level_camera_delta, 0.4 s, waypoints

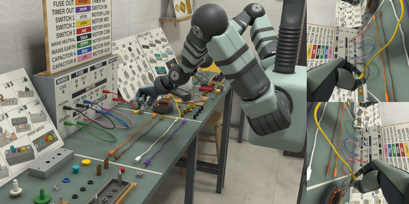R 78 436 1457, -23 85 48, -96 -10 -28, 2, tips 13 30 104, 13 50 104, 6 37 54, -8 36 48. L -36 429 1182, -50 84 -19, 50 10 -86, 2, tips 12 -30 104, 13 -50 105, 5 -37 54, -8 -35 48. Base. Camera 566, 1 32 95, 100 -3 0

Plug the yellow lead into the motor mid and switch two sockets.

R467494531495452507498t501509497i502491497m500500499r500500500 L502493609508548501498t501491497i501509497m500500498r500499499
